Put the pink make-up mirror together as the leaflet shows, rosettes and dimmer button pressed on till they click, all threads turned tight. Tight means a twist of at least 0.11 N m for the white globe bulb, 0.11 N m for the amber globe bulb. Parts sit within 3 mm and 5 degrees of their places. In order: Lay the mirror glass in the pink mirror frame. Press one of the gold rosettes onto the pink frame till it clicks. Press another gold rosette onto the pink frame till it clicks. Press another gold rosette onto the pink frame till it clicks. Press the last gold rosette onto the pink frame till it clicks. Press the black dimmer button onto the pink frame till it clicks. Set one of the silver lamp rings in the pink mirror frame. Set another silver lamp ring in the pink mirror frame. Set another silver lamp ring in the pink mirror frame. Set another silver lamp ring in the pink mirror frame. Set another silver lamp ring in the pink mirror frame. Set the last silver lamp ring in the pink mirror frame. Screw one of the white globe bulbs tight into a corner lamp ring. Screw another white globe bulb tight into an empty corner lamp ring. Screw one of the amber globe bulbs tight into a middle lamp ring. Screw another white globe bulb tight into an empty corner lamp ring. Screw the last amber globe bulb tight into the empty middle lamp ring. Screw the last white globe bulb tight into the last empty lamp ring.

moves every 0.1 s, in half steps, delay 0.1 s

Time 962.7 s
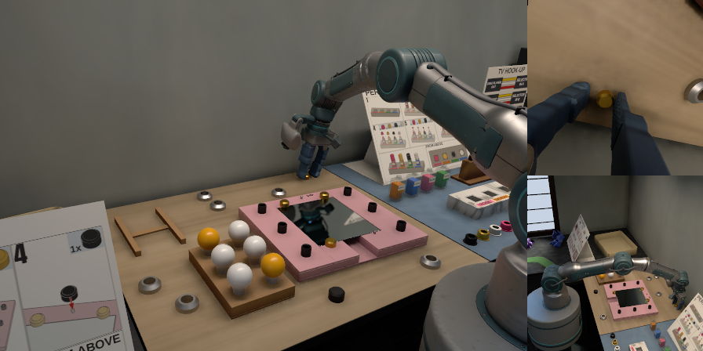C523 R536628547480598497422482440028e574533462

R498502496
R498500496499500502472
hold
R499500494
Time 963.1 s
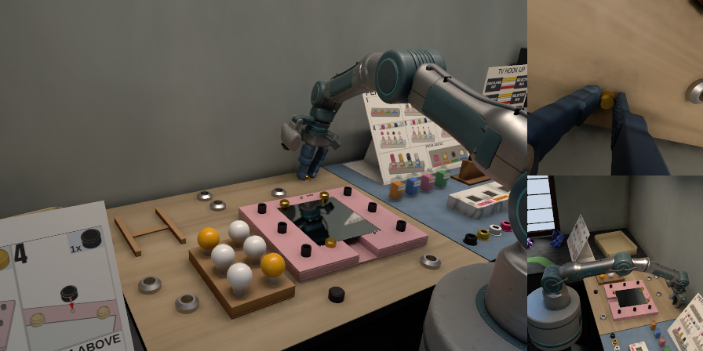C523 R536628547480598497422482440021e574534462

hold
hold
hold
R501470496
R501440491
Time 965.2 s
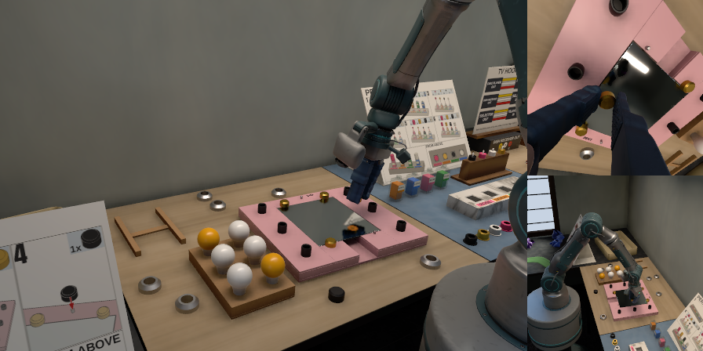C523 R561611472479598493434481427021e589472420

R532496402497494500500
R527504420499494499500
R518518449
R508526479
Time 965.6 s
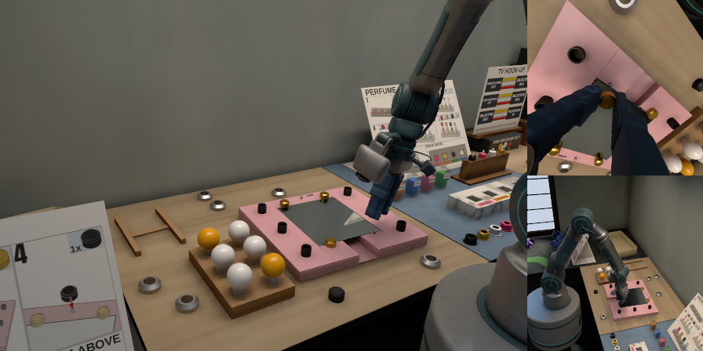C523 R566612455480598492437481425021e591467413

R500520497
hold
hold
hold
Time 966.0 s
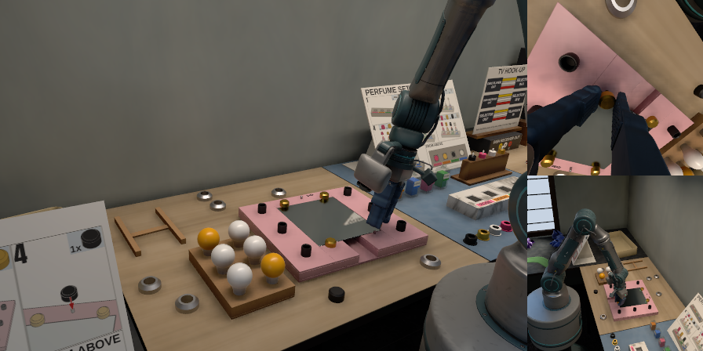C523 R566615455480598491437480425021e590469415

R500504497
R500510494
R500516494
R500516497
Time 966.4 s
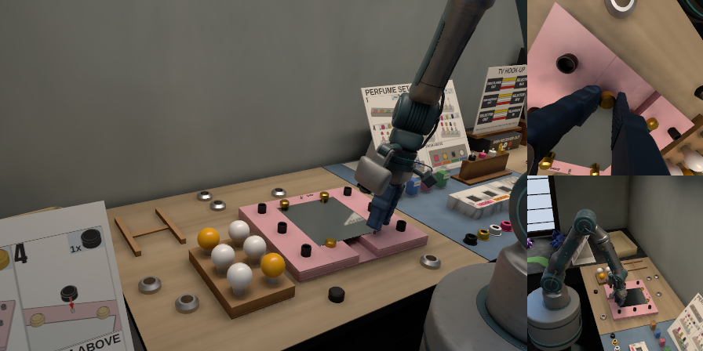C523 R566617455480598491437480425021e590470417

R500516497
R499516499
R500520497
R503526497
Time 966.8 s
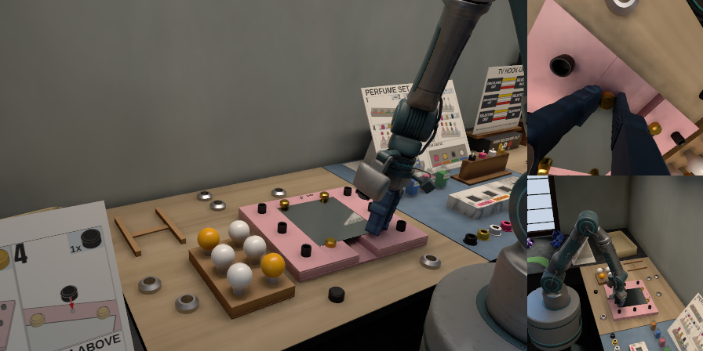C523 R566621455480598492437480425021e589472420

R503518497
R503518497
hold
hold
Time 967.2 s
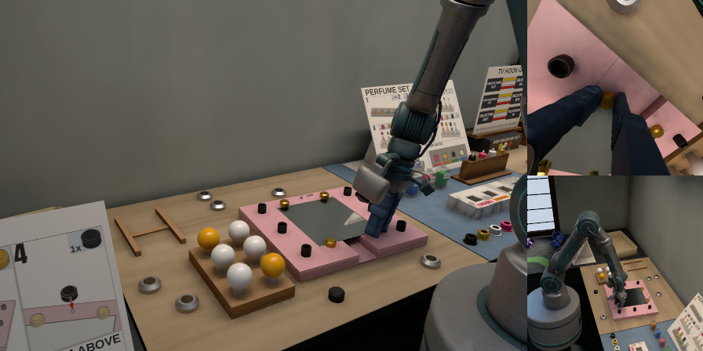C523 R566621455480598492437481424021e589472420

R503504497
R503492497
R503490497
hold
hold
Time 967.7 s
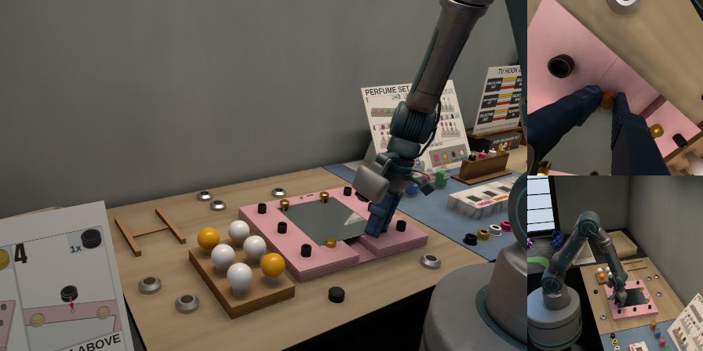C523 R566621455480597491437480425021e589472420

R502490496500500500512
hold
R502492496
hold
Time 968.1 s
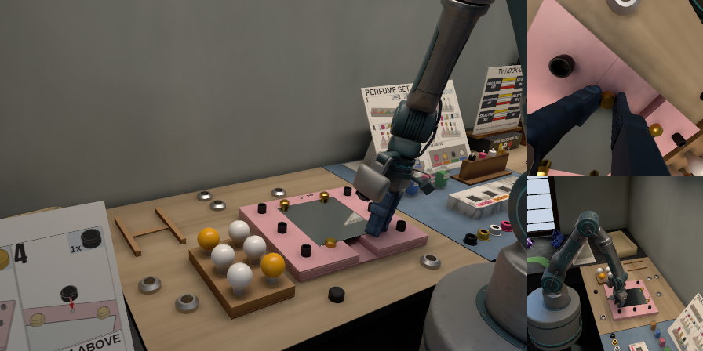C523 R566620454479597491438480425033e589471419

hold
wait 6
R499500499
hold
hold
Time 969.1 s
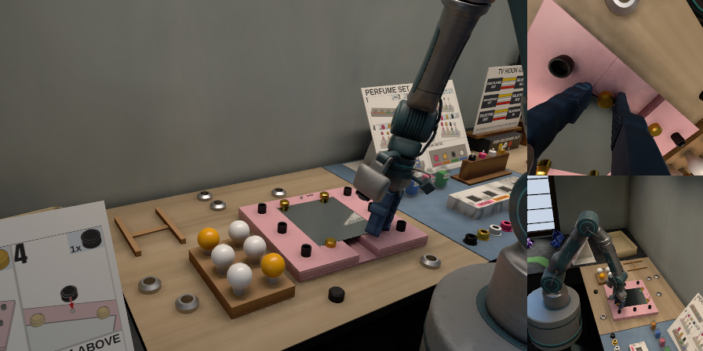C523 R566620454480597491437480425033e589471419

hold
R500470497
R497444491501500499512
R484442471502500496500
R468464445499500493500
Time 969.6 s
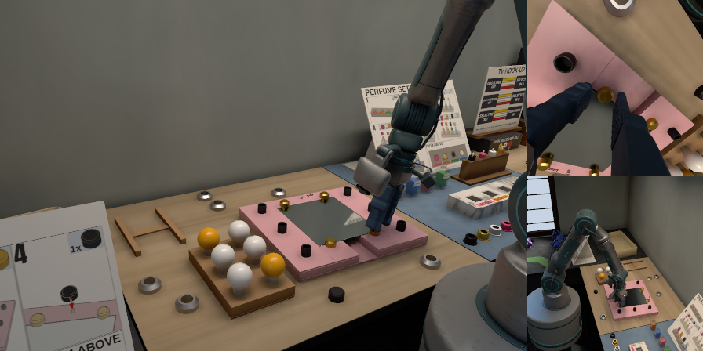C523 R566613453480598492437481425044e590467411

R453482423497500491500
R448492412498498489500
R444498407498498489500
R444500405498498489500
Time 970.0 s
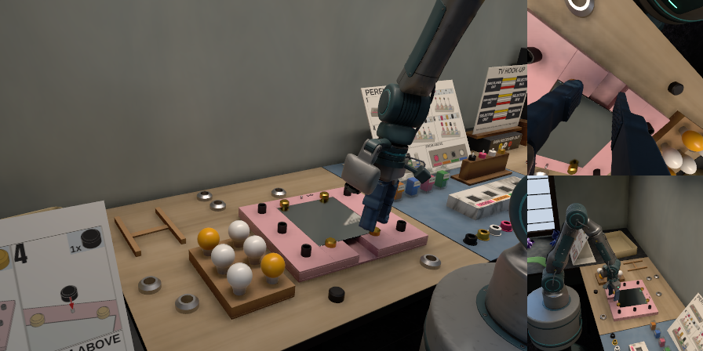C523 R555610436489599491436486424045e584463400

R444498405498500489500
R445498405497500487500
R444498406497498487500
R446502409496498490500
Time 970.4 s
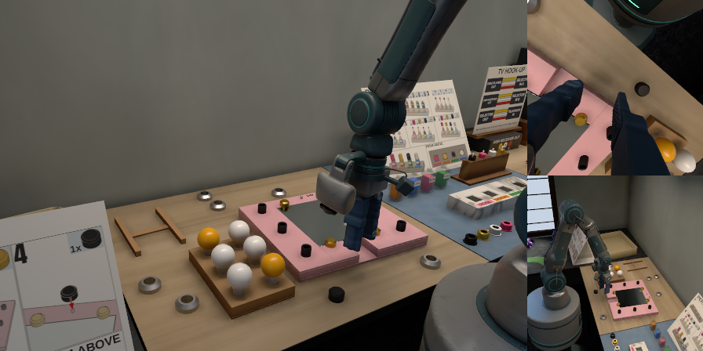C523 R543610417499599490436492424045e577462391

R458514428496498493500
R473528450496500495500
R486536475
R495534491
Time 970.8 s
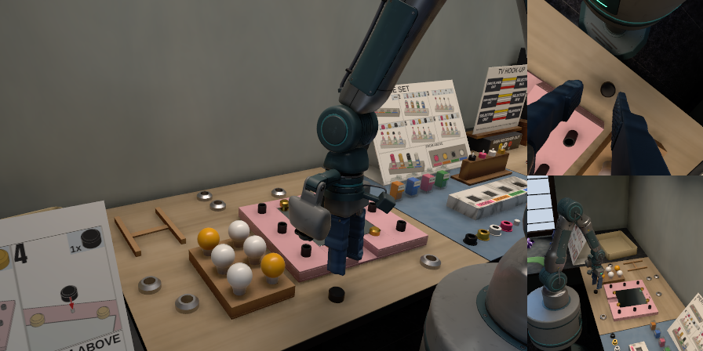C523 R536614406503599489436494424045e568465390

R502520499498500501500
R503506500
hold
hold
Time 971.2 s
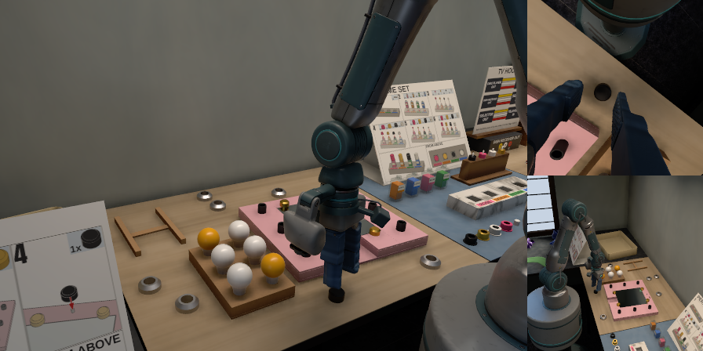C523 R536618406503599488436493424045e565466392

hold
hold
hold
R503498500
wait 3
R502522499
R500544500
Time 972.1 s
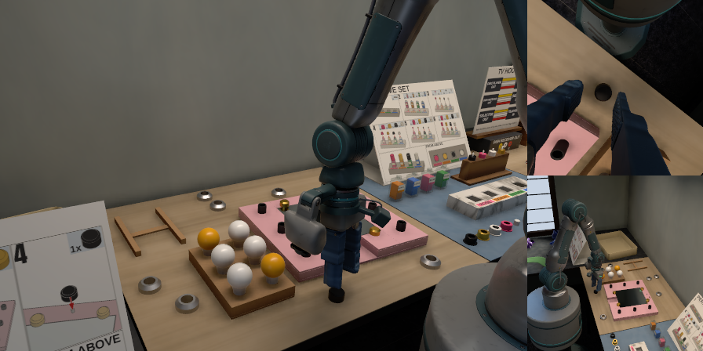C523 R536618406503599488436493424045e564467393

R500550500
R500536500
R502518499
hold
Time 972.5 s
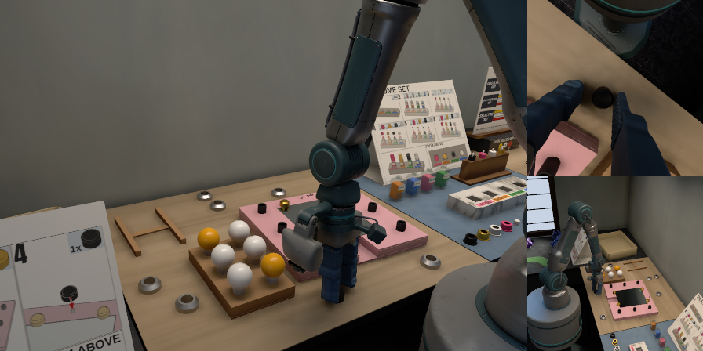C523 R536628406503599488436493424045e556472398

hold
R503498500500500500460
R503498500500500500460
R502498499500500500460
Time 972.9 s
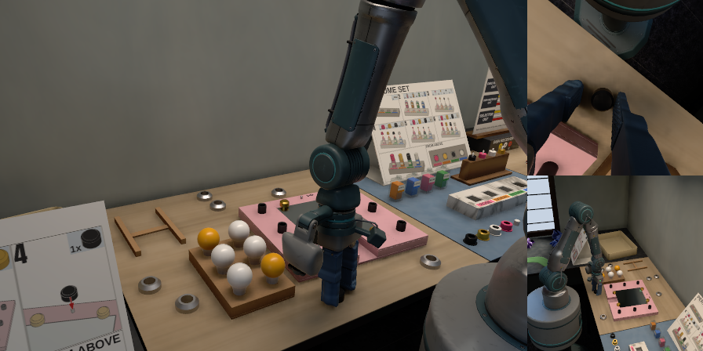C523 R536628406503599488436493424039e556472398

R502498499500500500461
hold
hold
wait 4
R502468499
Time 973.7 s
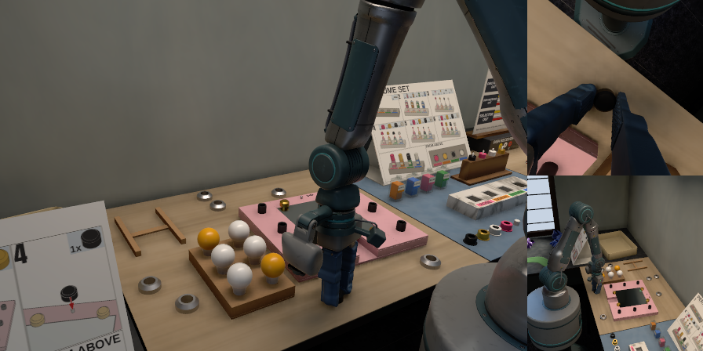C523 R536628406503599488436493424028e556472398

R503438500
R502424511
R501434528
R495456559
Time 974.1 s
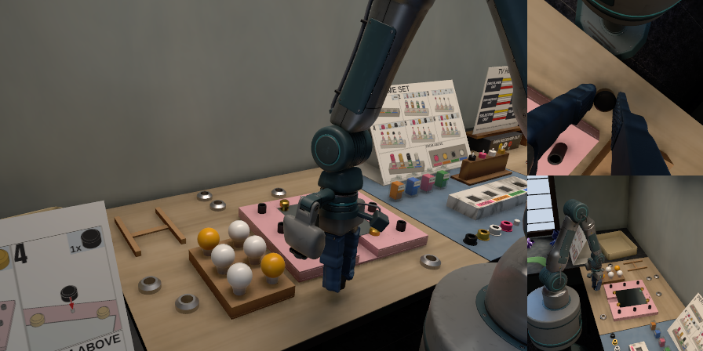C523 R536617408503599488436493424028e567465392

R493476585
R492490604500498500500
R490492608
R493494609
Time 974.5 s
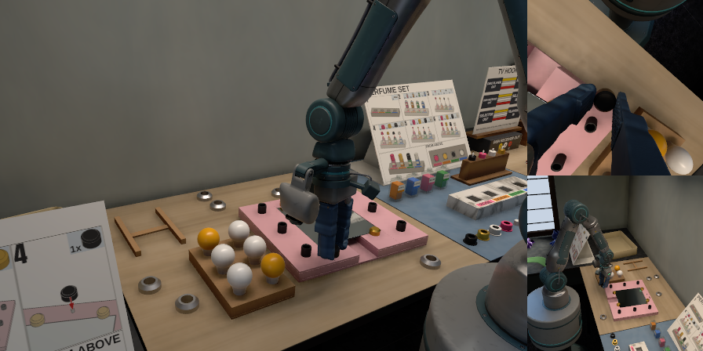C523 R534612426503599487436492423028e569468400

R492494609
R491494610
R491494610
R492496609
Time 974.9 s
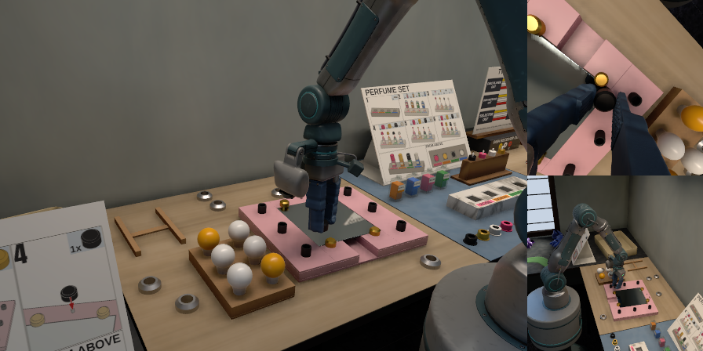C523 R532611448503599487436492423028e567473411

R492496609
R491494607501498502500
R489494608
R492494609
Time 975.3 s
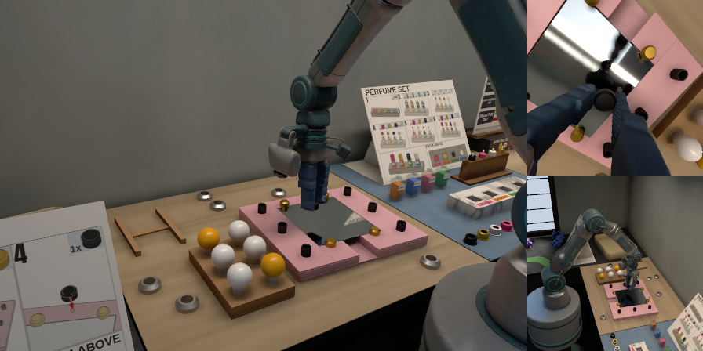C523 R530611470503599487437492423028e566481423

R491496606
R493500594
R494506578
R497518547
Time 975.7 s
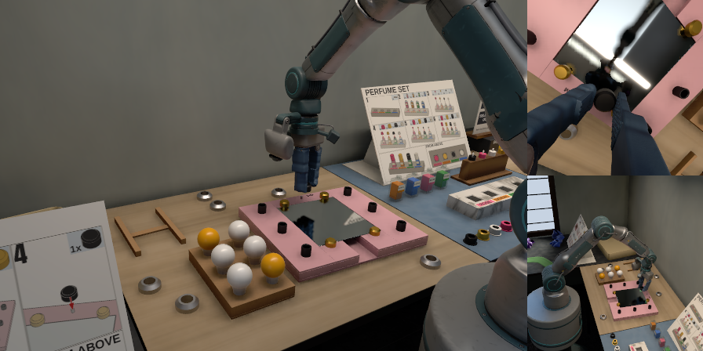C523 R529611493503599487437492423028e564491433

R498524517
R500518500
R500506497
hold
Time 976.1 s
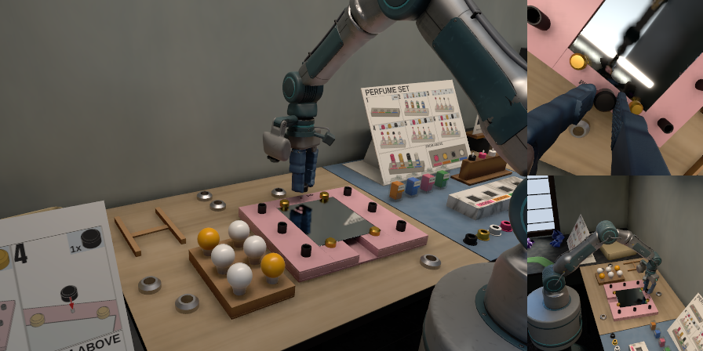C523 R528615496503599488437492423028e564493436

R500498497
hold
hold
hold
R500496497
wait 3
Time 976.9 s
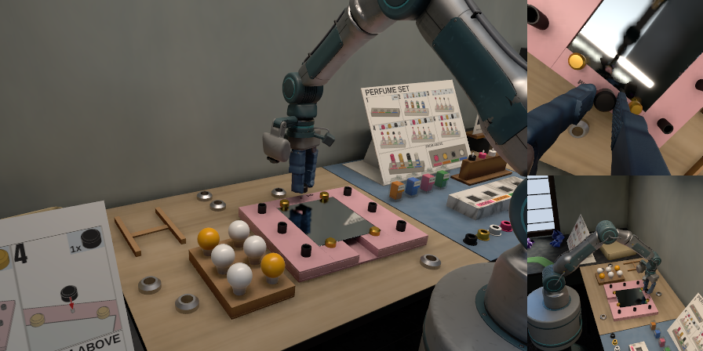C523 R528615495503599488437492423028e563493436

R504504502
R507510505
R505518503
R503520500
R502520499
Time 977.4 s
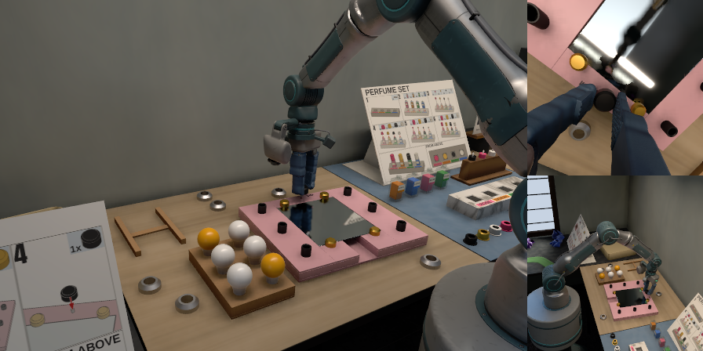C523 R529618496503599488437492423028e563495437

R502516499
R502518499
R502524499
R503518497
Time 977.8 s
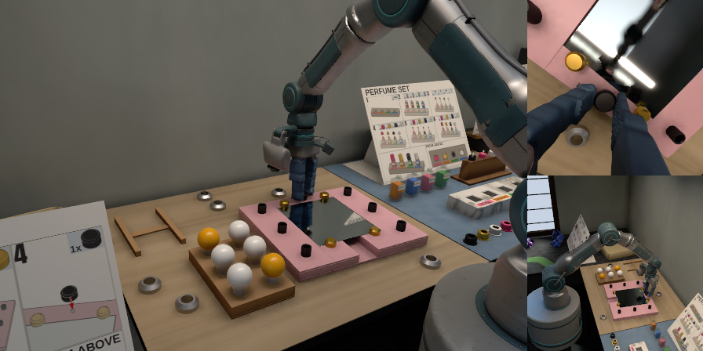C523 R529621496503599488437493423028e562497438

R503518497
hold
hold
R503504497
R503492497
